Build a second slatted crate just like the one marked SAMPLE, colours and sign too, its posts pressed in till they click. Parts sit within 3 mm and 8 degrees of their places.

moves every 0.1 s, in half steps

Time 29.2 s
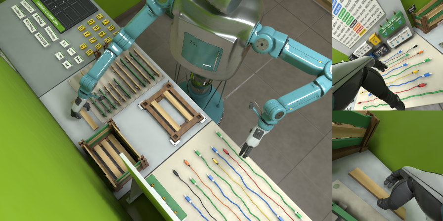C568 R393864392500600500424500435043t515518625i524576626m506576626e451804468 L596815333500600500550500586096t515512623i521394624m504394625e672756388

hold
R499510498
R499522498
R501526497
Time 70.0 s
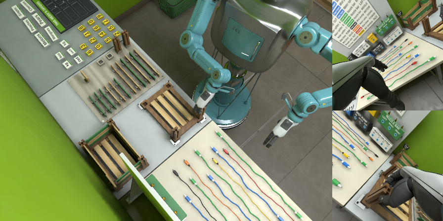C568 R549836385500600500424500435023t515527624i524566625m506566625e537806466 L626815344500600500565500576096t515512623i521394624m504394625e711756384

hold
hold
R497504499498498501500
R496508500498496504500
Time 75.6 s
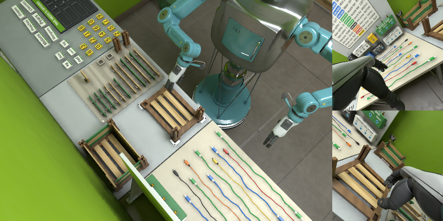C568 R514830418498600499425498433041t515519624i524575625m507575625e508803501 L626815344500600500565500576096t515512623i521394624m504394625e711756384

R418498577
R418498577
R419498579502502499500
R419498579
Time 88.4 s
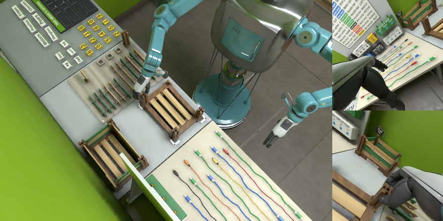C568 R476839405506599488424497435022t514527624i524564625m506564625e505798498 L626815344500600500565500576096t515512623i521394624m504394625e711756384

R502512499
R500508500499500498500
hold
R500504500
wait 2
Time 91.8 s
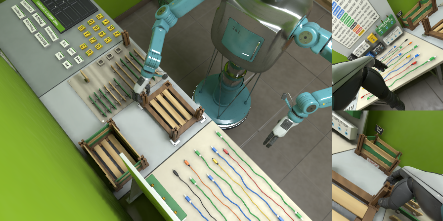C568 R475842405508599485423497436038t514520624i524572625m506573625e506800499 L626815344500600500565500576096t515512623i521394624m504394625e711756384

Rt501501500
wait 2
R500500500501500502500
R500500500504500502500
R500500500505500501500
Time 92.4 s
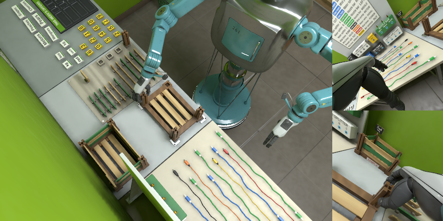C568 R475842405507599487423497436037t515521624i524573625m506573626e506800499 L626815344500600500565500576096t515512623i521394624m504394625e711756384

R500500500507498503500
R502500499507498503500
R502500499505498504500
R500500500505498504500
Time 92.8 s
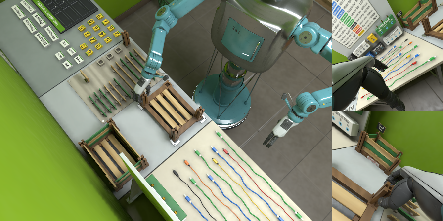C568 R475842405505599491424498435037t515521624i524573625m506573626e506799497 L626815344500600500565500576096t515512623i521394624m504394625e711756384

R500500500507498503500
R500500500507500503500
R500500500507500503500
R500500500507498503500
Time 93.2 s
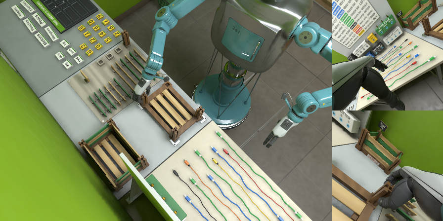C568 R475842405503600496424499435037t515521624i524573625m506573626e506798495 L626815344500600500565500576096t515512623i521394624m504394625e711756384

R500500500508498505500
hold
R502500499504500502500
hold
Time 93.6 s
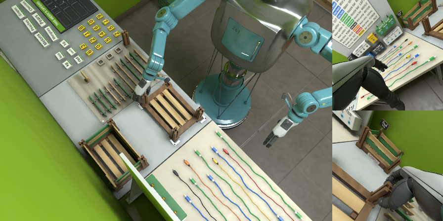C568 R475842405500600500425500434037t515521624i524573625m506573626e506798494 L626815344500600500565500576096t515512623i521394624m504394625e711756384

Rt500505500i500496500m500495500
hold
Rt500505500i500496500m500495500
Rt500504500i500496500m500494500
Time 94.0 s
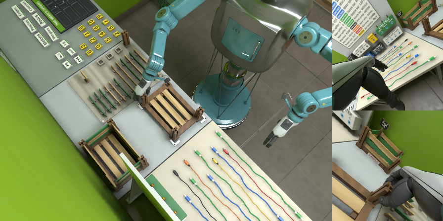C568 R475842405500600500425500434028t515525624i524568625m506568626e506797494 L626815344500600500565500576096t515512623i521394624m504394625e711756384

Rt500504500i500496500m500494500
Rt500499500i500496500m500500499
Rt501511497i499496499m500494497
Rt502524492i499491497m499489495
Rt504533487i498486495m499484493
Rt504531488
Rm499484494
Ri498486496
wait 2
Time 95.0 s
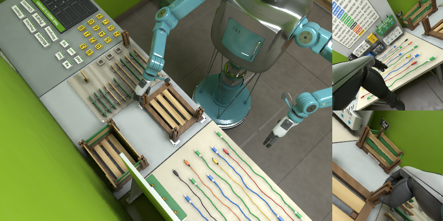C568 R475842405500600500425500434022t515528624i523566625m506566625e506798494 L626815344500600500565500576096t515512623i521394624m504394625e711756384

hold
R501498497
R504498495
R508498493
R509500492
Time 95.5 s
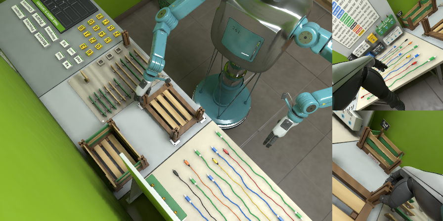C568 R476842404500600500425500434022t514528624i523566625m506566625e507798493 L626815344500600500565500576096t515512623i521394624m504394625e711756384

R505504497
R499506503499500498500
R496508505496500498500
R495508503496500498500
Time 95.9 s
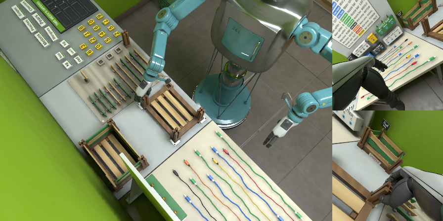C568 R476844404501600498425500434022t515528624i523566625m506566625e507798494 L626815344500600500565500576096t515512623i521394624m504394625e711756384

R497506502496500498500
R498506504
R499502503499500498500
hold
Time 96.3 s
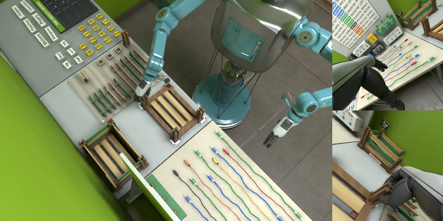C568 R476845405503600497425500434022t515528624i523566625m506566625e507799495 L626815344500600500565500576096t515512623i521394624m504394625e711756384

hold
hold
R500500500
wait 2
Rt502516496i499493498m500492497
Rt500499500i500499500m500499500
Ri500501500m500501500
Rt500499500i500502500m500502500
Rt500499500i500502500m500502500
Rt500498500i500503500m500503500
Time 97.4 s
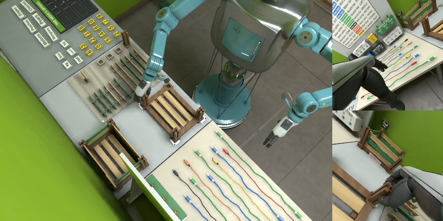C568 R476845405503600497425500434028t515525624i523568625m506568626e507799495 L626815344500600500565500576096t515512623i521394624m504394625e711756384

Rt500494500i500506500m500505500
Rt500495500i500504500
Rt500497500
hold
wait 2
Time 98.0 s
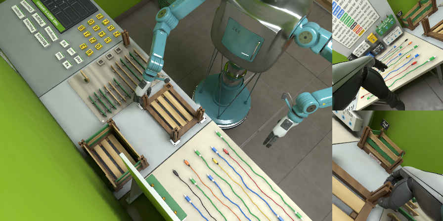C568 R476845405503600497425500434037t515520624i523573625m506573626e507799495 L626815344500600500565500576096t515512623i521394624m504394625e711756384

R500480500
R499458503t501498500i500502500m500502500
R495436515
R491430531e474472530
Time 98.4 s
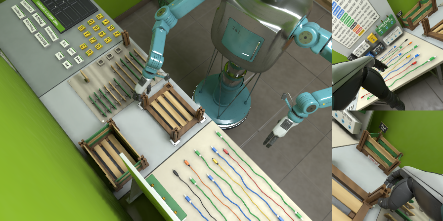C568 R476837406503600497425500434040t515519624i523574625m506575626e505797496 L626815344500600500565500576096t515512623i521394624m504394625e711756384

R480444563
R474466593
R470482606503500501500
R470488609
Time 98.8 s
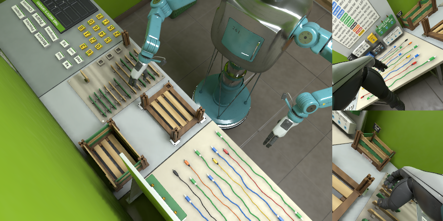C568 R471828423502600497425499434041t515519624i523575625m506575626e500793512 L626815344500600500565500576096t515512623i521394624m504394625e711756384

R470494609
R469496607502502499500
R467498608
R467500608e507444601
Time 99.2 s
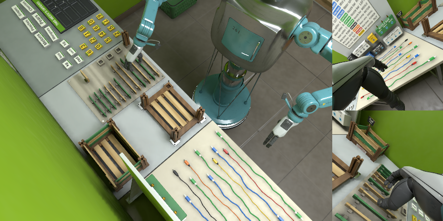C568 R464827446502600498424500435041t515519624i523575625m506575626e499787534 L626815344500600500565500576096t515512623i521394624m504394625e711756384

R470502609501500502500
R470502609
R469504607
R469504607502502499500
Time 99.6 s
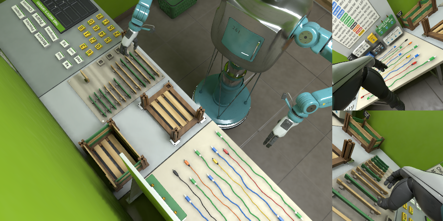C568 R457828469501600498424499435041t515519624i523575625m506575626e502771554 L626815344500600500565500576096t515512623i521394624m504394625e711756384

R469506607
R470510609503500501500
R470514609
R470516602
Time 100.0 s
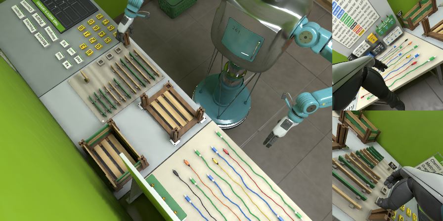C568 R451830492500600500424500435041t515519624i523575625m506575626e507751562 L626815344500600500565500576096t515512623i521394624m504394625e711756384

R476516577500502500500
R484518551
R492512526
R496506509
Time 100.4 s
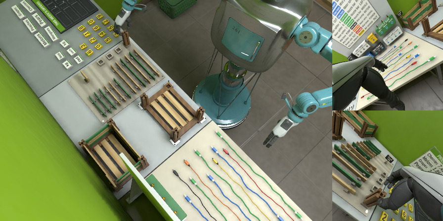C568 R447833505500600499424500435041t515519624i523575625m506575626e508746563 L626815344500600500565500576096t515512623i521394624m504394625e711756384

R501502502
hold
hold
hold
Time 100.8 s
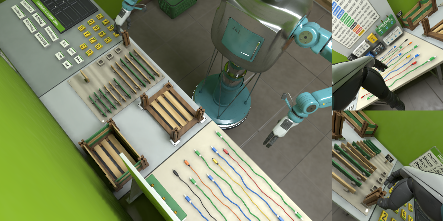C568 R447833505500600500424500435041t515519624i523575625m506575626e508746563 L626815344500600500565500576096t515512623i521394624m504394625e711756384

R500510500501500502500
R500520500
R500532500
R499536498500498500500
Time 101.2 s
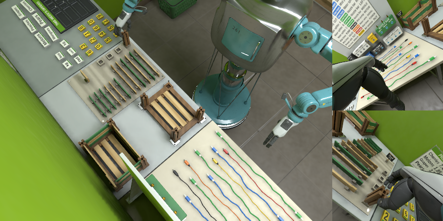C568 R447838505500600500424500435041t515519624i523575625m506575626e507748563 L626815344500600500565500576096t515512623i521394624m504394625e711756384

R500534500
R500526500
hold
R500504500
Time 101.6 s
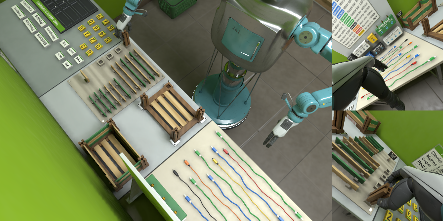C568 R447843505500600500424500435041t515519624i523575625m506575626e507753562 L626815344500600500565500576096t515512623i521394624m504394625e711756384

hold
Rt500503500i500498500m500496499
Rt500505500i500495500m500494499
Rm500495500
Rt500504500i500495500m500496500
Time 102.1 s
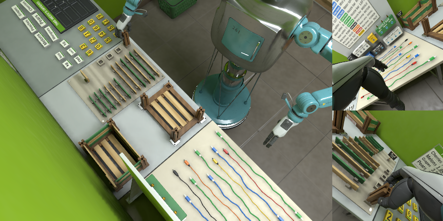C568 R447843505500600500424500435033t516522624i523571625m506570625e507753562 L626815344500600500565500576096t515512623i521394624m504394625e711756384

Rt500504500i500495500m500496500
Ri500495500m500495500
Rt500504500i500495500m500495500
Rt500502500i500499500m500499500
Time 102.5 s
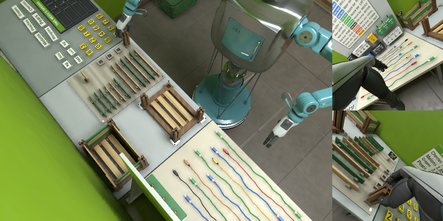C568 R447843505500600500424500435026t516524624i523566626m506566626e507753562 L626815344500600500565500576096t515512623i521394624m504394625e711756384

Rt500510498i500497499m500497499
Rt501517495i499494498m500495497
Rt501518495i499492498m500493497
Rt501518495i499490497m500491496
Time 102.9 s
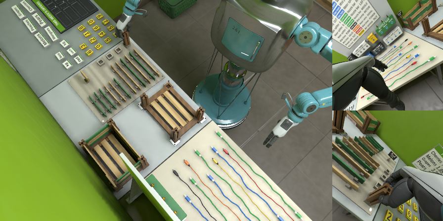C568 R447843505500600500424500435024t515527624i523566625m506566625e507753562 L626815344500600500565500576096t515512623i521394624m504394625e711756384

Rt501512497i499492498m500493498
hold
hold
R500482500
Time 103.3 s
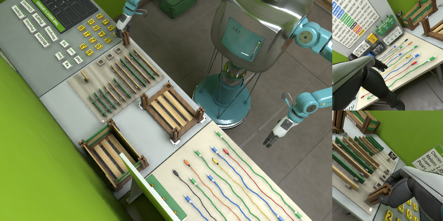C568 R447843505500600500424500435024t515527624i523566625m507566625e507753562 L626815344500600500565500576096t515512623i521394624m504394625e711756384

R502464496
R516448481
R534444459
R553454436
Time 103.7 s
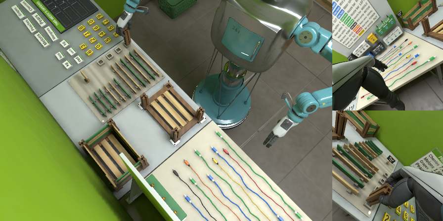C568 R450833501499600500424500435024t515527624i523566625m507566625e508746563 L626815344500600500565500576096t515512623i521394624m504394625e711756384

R568472422t501514496i499492498m499493497
R572482415t502516496i499491498m499492497
R571490413t502518495i499490497m499491496
R571494413m500491497
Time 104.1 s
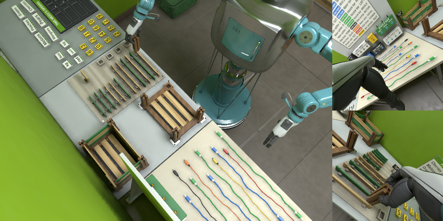C568 R465829483499600500424500435024t516527624i524566625m506565625e507751562 L626815344500600500565500576096t515512623i521394624m504394625e711756384

R573498412
R573500412
R572504415
R572508415e484604430
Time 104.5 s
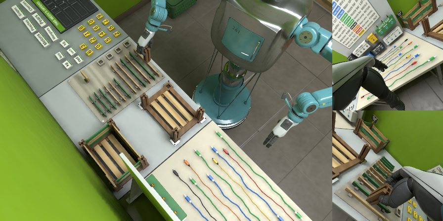C568 R481829465500600500424500435023t516527624i524565625m507565625e503772554 L626815344500600500565500576096t515512623i521394624m504394625e711756384

R573510412e487598417
R573510412
R572512415
R574518416
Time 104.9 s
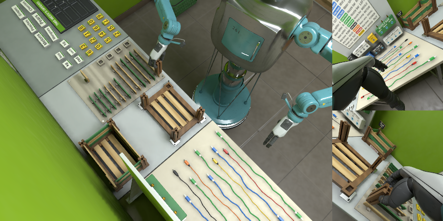C568 R496831447500600500424500435023t516527624i524565625m507565625e502791535 L626815344500600500565500576096t515512623i521394624m504394625e711756384

R568522419
R553522436
R535520461
R515514482
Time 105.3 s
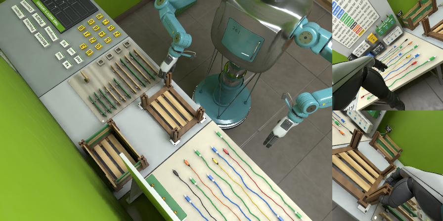C568 R508835433500600500424500435023t516527624i524565625m507565625e505802518 L626815344500600500565500576096t515512623i521394624m504394625e711756384

R506506494t501513497i499494498m499494498
R502502499499502498500
hold
hold
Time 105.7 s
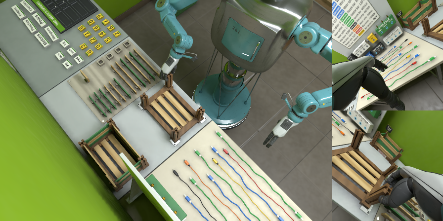C568 R509836432500600500424500435024t516526624i523566625m506565625e506803517 L626815344500600500565500576096t515512623i521394624m504394625e711756384

hold
hold
R499504498501496502500
R499508498504492502500
R499510498
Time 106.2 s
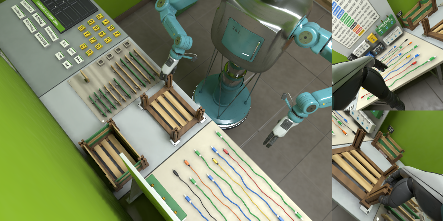C568 R508837432499600501426500433024t516526624i523566625m506565625e506803517 L626815344500600500565500576096t515512623i521394624m504394625e711756384

R500510500
R500514500
R500514500
R500510500
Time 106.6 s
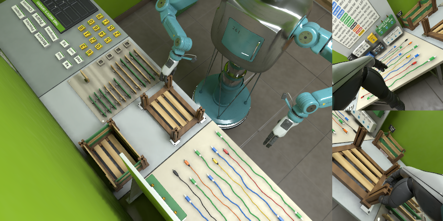C568 R508840432499600502426500433024t516526624i523566625m506565625e506803518 L626815344500600500565500576096t515512623i521394624m504394625e711756384

R500506500
hold
hold
hold
R500504500t502519495i499490498m500491497
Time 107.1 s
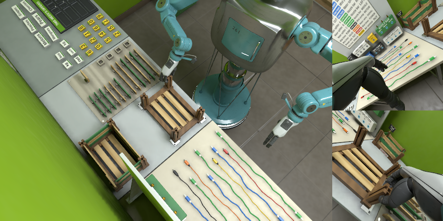C568 R508841432499600502426500433024t516526624i523566625m506565625e507804518 L626815344500600500565500576096t515512623i521394624m504394625e711756384

R500510500t502522493i499489497m500490496
R503516501t502523493i499488497e498498501
R502516499m500489496
R500516500t502522493
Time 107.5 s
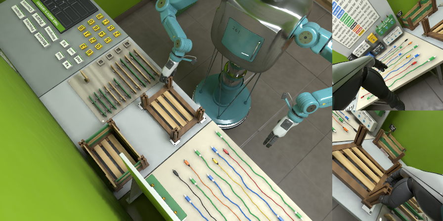C568 R508843432499600501426500433023t516527624i524565625m507565625e507803518 L626815344500600500565500576096t515512623i521394624m504394625e711756384

R501522502t503525491i498487496m499488495
R501528502503500501500t503528489i498486495m499487494
R500528504t503531488i497484495m499485494
R500514504m499486494
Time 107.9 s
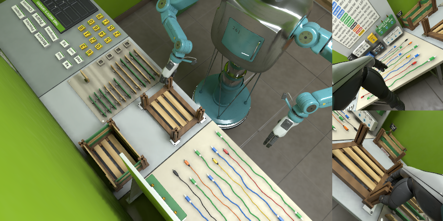C568 R508845432498600501426500433022t516528624i524565625m506564624e507804518 L626815344500600500565500576096t515512623i521394624m504394625e711756384

R500498504
R501490502
R500484500
R500484500t503524492i499488496m500489496
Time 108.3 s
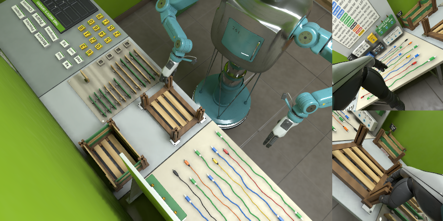C568 R508842432499600502426500433022t516528624i523565625m505564624e507804518 L626815344500600500565500576096t515512623i521394624m504394625e711756384

Rt502522493i499489496m500491496
hold
Rt502522493i499489497
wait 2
R500490500
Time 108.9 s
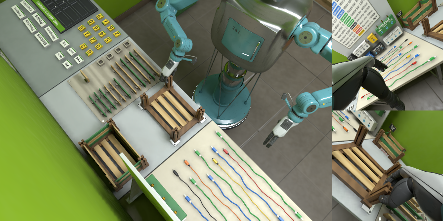C568 R508842432499600502426500433022t516527624i524565625m506565625e507803518 L626815344500600500565500576096t515512623i521394624m504394625e711756384

R500480500
R501478502
R501482502498498501500
R500488500
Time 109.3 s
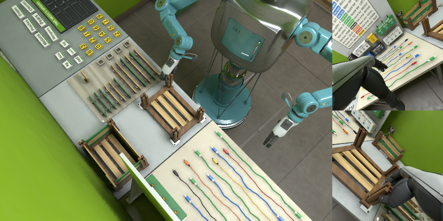C568 R509838432498600501426499432022t516527624i524565625m506565625e506802518 L626815344500600500565500576096t515512623i521394624m504394625e711756384

R500494500
hold
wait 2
R500504500496502500500
R500508500493502500500
